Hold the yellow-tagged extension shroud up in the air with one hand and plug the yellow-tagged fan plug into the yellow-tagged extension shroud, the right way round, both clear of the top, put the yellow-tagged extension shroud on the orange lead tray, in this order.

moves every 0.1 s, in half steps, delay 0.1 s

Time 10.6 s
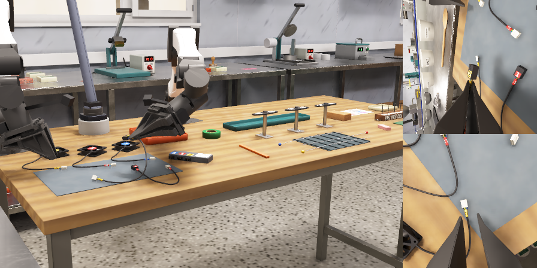C513 R413582530528596504513500401022 L461569524429551451544586526004

hold
hold
R498520507509500511500
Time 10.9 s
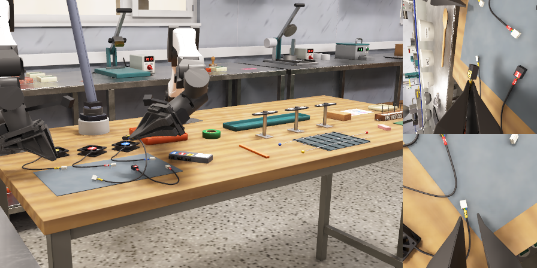C513 R413583530528596504513500401022 L461569524429551451544586526004

R498534510512498521497
R496538511511498520500
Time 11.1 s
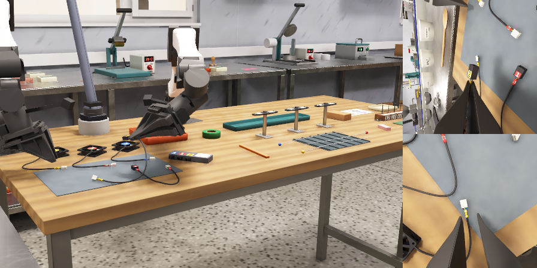C513 R412587531520597510513507401019 L461569524429551451544586526004

R499530506
R500518500501500504500
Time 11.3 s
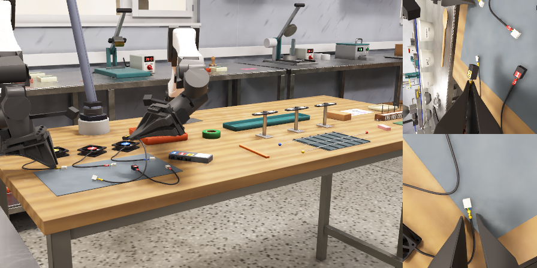C513 R412589531519598510514507401019 L461569524429551451544586526004

R500514503
hold
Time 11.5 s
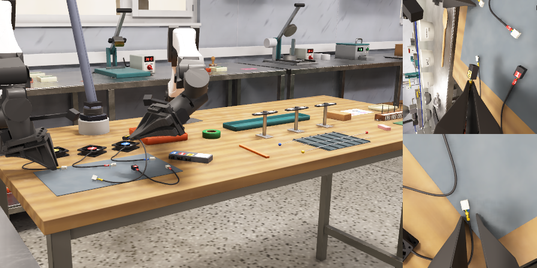C513 R412589531519598510513507401019 L461569524429551451544586526004

R499510506503500503481
hold
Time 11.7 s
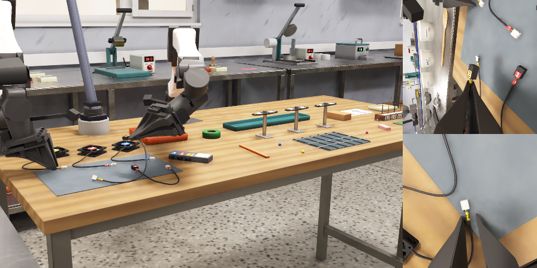C513 R413589531519598510513507401011 L461569524429551451544586526004

R498510507503500503500
hold
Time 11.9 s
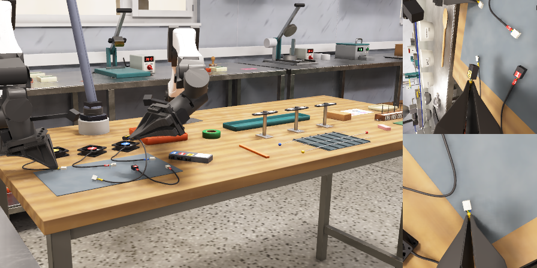C513 R413589531519598510513507401003 L461569524429551451544586526004

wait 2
R499484498500500500500 L489494509502490493500
R501460494497500497500 L479474519502478486500
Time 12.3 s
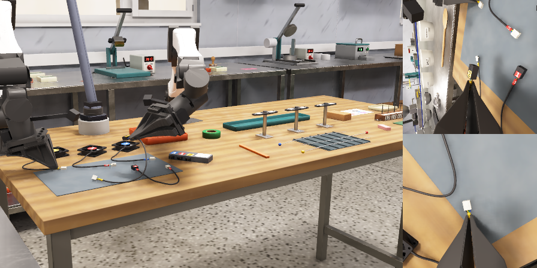C513 R412588531519598510513508401003 L461570525432553449545585529004

R506442501501494489500 L466450535501462482500
R510440510505488478500 L459430538493452482500
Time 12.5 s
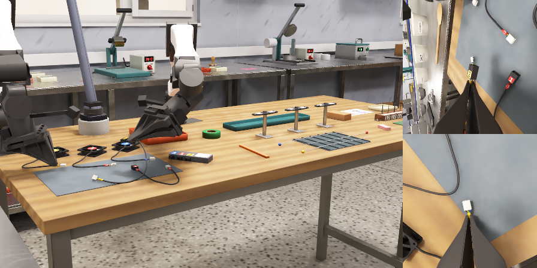C513 R412585532520597511515508401003 L459568527439558445546582534004

R509456524513484472500 L453426543489444486500
R508476535518480468500 L454438548487438490500
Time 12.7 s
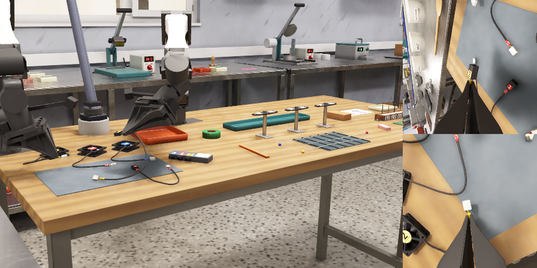C513 R413581534527595516520511403003 L454562531453558434544581539004

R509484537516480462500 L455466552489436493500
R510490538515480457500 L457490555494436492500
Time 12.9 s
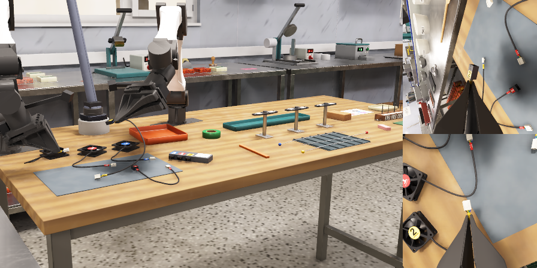C513 R414578537537590522528512405003 L450558535469556423537581544004

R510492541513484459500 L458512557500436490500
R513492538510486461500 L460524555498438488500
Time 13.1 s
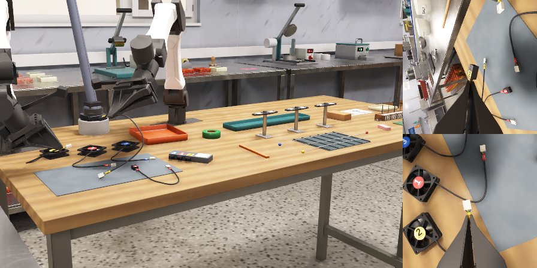C513 R415578540547583528536511407003 L446560541487557419530580552004

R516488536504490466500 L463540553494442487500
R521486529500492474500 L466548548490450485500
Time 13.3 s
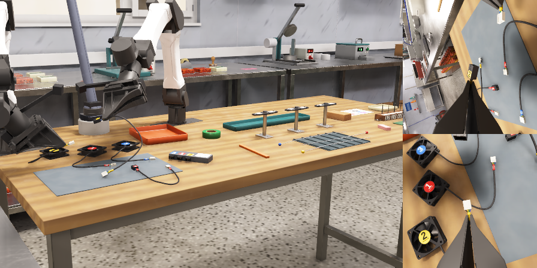C513 R417577544555577531540508409003 L442565546506557418524579557004

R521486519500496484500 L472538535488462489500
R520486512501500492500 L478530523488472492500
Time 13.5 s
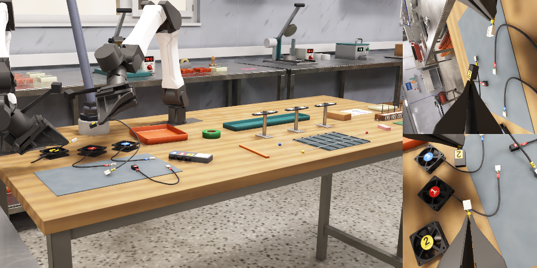C513 R418576545559574532542506409003 L439567549519553417520580556004

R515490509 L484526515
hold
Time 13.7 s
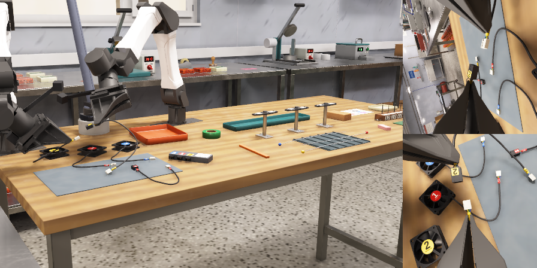C513 R420575546559574532541506409003 L437568551525550417517582554004

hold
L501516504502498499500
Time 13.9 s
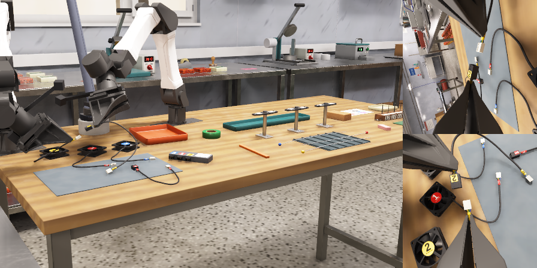C513 R420575546559574532541506409003 L437568551525550417518582554004

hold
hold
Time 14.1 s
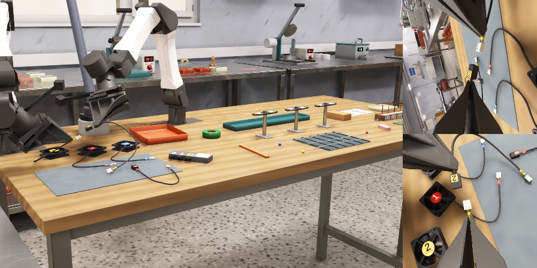C513 R420575546559574532541506409003 L437569551525550417518582555004

hold
hold
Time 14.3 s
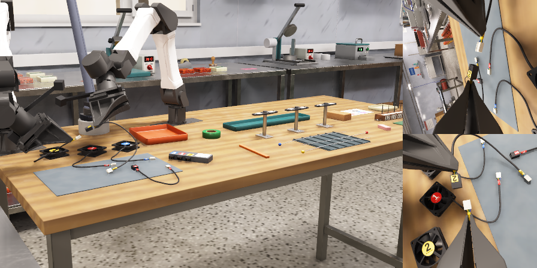C513 R420575546559574532541506409003 L437569551525550417518582555004

hold
hold
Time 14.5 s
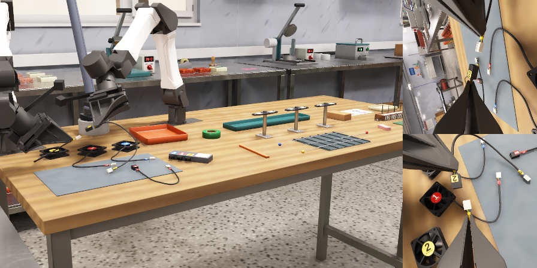C513 R420575546559574532541506409003 L437569551525550417518582555004

hold
hold
